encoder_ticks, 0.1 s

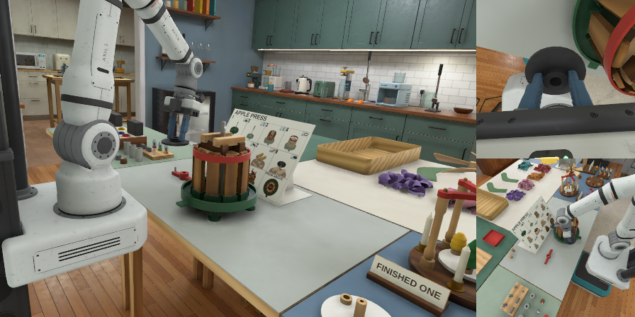R joints -21 5 126 0 64 -3, 359 114 206, -24 -10 -97, 40 -92 -1, 35. Torso joints 409. Base. Camera -151 -797 428, 63 73 -26, 77 -63 7
1808,2106,3477,2045,2782,2020,35,409,0,0,2048

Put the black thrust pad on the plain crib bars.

1868,2069,3412,2040,2883,2030,25,410,0,0,2048
